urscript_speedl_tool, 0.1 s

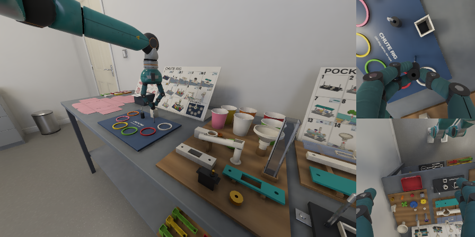R 358 -99 -208, 0 100 0, -70 0 72, 126, tips 0 -75 146, 12 74 147, -12 74 147. L -115 159 532, -2 100 -1, 93 2 36, 8, tips 0 13 145, 12 -13 146, -12 -12 146. Base. Head 46 24. Camera 271, 0 41 91, 100 0 0

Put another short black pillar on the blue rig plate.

speedl(in_tool([0.000, 0.000, 0.000, 0.00, 0.00, 0.00]), a=5) # right
rq_move(0) # right
set_thumb([0.000, 0.000, 0.000]) # right
set_index([0.000, 0.000, 0.000]) # right
set_middle([0.000, 0.000, 0.000]) # right
speedl(in_tool([-0.001, 0.004, 0.020, 0.10, -0.01, 0.00]), a=5) # left
rq_move(255) # left
set_thumb([0.000, 0.000, 0.000]) # left
set_index([0.000, 0.000, 0.000]) # left
set_middle([0.000, 0.000, 0.000]) # left
set_base([0.000, 0.000, 0.00])
set_head([0.00, 0.00])
